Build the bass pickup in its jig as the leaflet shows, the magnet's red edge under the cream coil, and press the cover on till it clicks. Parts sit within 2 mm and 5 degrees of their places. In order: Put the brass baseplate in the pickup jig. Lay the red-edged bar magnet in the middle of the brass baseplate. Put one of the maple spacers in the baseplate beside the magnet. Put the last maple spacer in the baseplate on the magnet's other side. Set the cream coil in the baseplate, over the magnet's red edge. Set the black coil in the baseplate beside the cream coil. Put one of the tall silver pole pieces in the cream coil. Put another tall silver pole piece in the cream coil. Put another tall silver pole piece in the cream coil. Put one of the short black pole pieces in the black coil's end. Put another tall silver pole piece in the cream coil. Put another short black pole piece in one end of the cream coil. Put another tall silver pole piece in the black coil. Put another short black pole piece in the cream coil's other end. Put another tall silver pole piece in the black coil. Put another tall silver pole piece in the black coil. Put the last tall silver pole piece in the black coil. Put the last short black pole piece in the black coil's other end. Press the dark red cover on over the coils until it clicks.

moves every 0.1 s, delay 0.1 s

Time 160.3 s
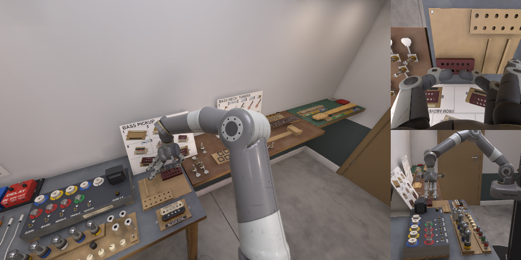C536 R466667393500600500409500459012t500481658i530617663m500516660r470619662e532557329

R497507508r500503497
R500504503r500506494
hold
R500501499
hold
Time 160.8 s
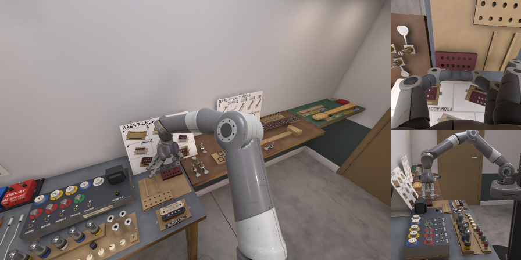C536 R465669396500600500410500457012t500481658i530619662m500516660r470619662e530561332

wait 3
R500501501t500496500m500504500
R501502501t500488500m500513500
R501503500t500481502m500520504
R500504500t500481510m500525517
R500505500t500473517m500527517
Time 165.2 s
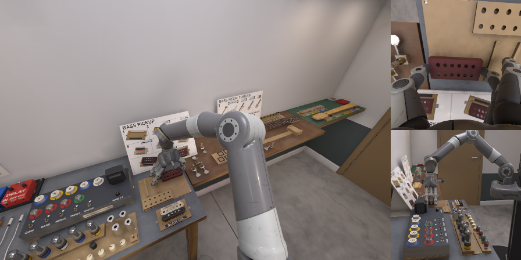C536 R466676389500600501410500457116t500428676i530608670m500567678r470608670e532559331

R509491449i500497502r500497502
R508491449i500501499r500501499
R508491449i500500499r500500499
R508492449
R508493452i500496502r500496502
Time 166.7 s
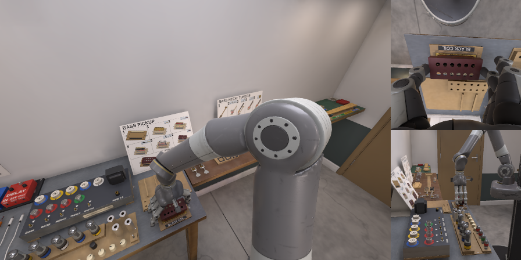C536 R475671339500600501410500457116t500428676i530595677m500567678r470595677e537536299

hold
hold
R500501501499500500500
R499503502496500500500
R499505502495500500500
R500505501
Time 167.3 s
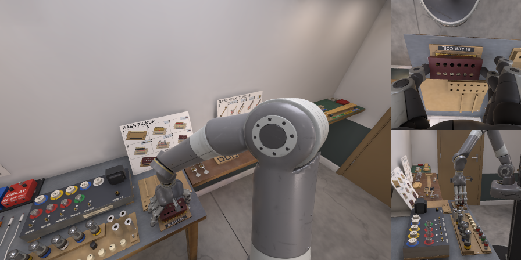C536 R475672339500600497410498457116t500428676i530595677m500567678r470595677e537538303

R500504500
R500504499
R500504500
R500504501
R500503500
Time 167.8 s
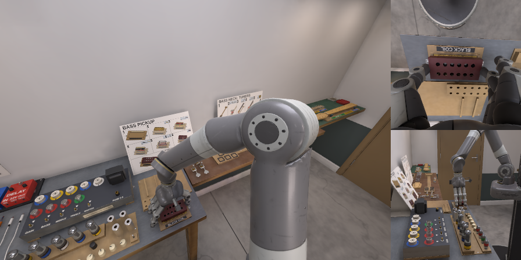C536 R475675339500600495410498457116t500428676i530595677m500567678r470595677e537539305

R500503500
R501503500
R501503500
R500503500
R500503499
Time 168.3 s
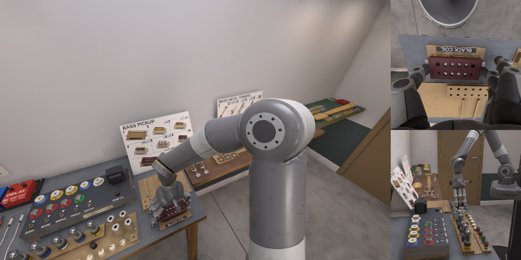C536 R475676340500600496410498457116t500428676i530595677m500567678r470595677e537540306

R500502500
hold
R500500500
hold
hold
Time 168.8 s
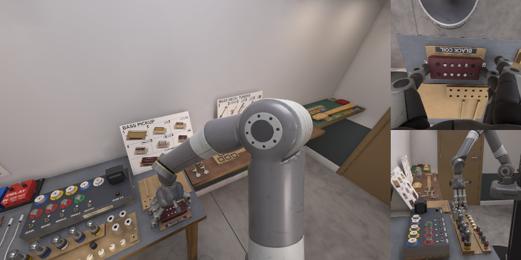C536 R475677339500600495410498457116t500428676i530595677m500567678r470595677e537540307

Rt500515501i500501499m500479500r500501499
R500501500t500524501i500503498m500464498r500503498
R500503500t500531500i500502499m500454495r500502499
R500504500t500532500
R500504500i500499501r500499501
R500506500i500498501r500498501
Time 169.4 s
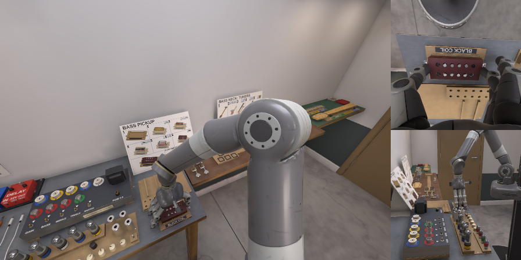C536 R474678340500600496410498457114t500429676i530597676m500566678r470597676e536540307

R500507500
R500508500
R500509500
R500510500
hold
hold
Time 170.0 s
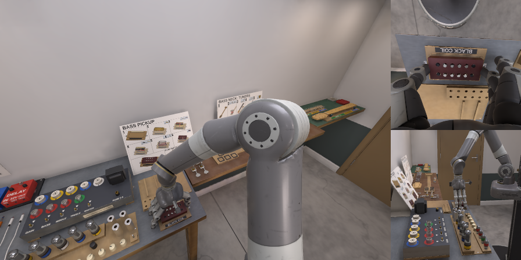C535 R474678340500600496410499457114t500429676i530595676m500567677r470595676e535540308

R500507500t500523501i500499500m500464499r500499500
R500504500t500508501i500499500m500488501r500499500
R500502500t500499500i500501500m500501500r500501500
R500499501t500498500i500501500m500502500r500501500
R500493500t500497500m500503500
R500485501t500496501m500503501
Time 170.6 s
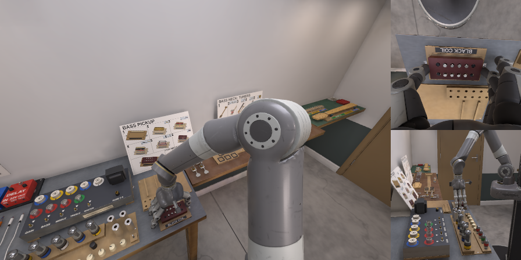C536 R475678339500600496410498457119t500427676i530596676m500569677r470596676e536540307

R499476502t500492501i500514492m500509501r500514492
R498470505t500494500i500517490m500507500r500517490
R497467508t500498500i500516490m500504500r500516490
R496468508i500516489r500516489
R496474507i500513490r500513490
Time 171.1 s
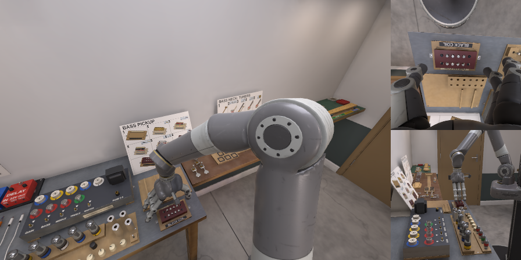C536 R474664342500600496410498457134t500420676i530610668m500577678r470610668e538536298

R497482506
R499491503i500503497r500503497
hold
R500500500i500503497r500503497
hold
Rt500499500
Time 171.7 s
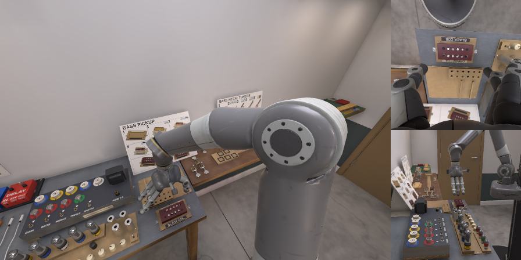C536 R472655344500600496410498457134t500421676i530618662m500578678r470618662e538534295

Ri500503497r500503497
Ri500503497r500503497
Ri500503497r500503497
hold
Ri500505496r500505496
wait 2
Ri500505496r500505496
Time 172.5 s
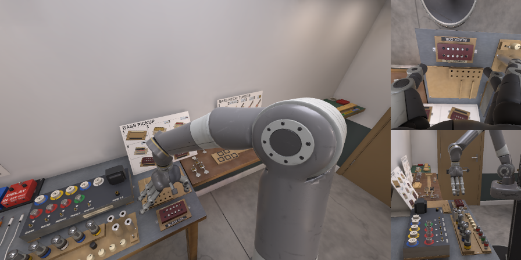C536 R472655344500600496410498457135t500420676i530620661m500578678r470620661e538534295

Ri500505496r500505496
hold
hold
hold
Ri500502498r500502498
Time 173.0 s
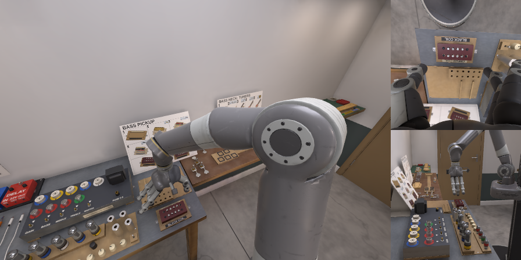C536 R472655344500600496410498457135t500420676i530623659m500578678r470623659e538534295

hold
hold
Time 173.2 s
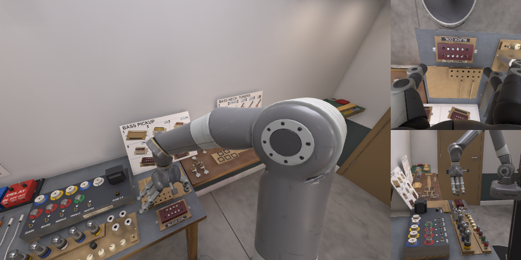C536 R472655344500600496410498457135t500420676i530623659m500578678r470623659e538534295

hold
Ri500503497r500503497
done
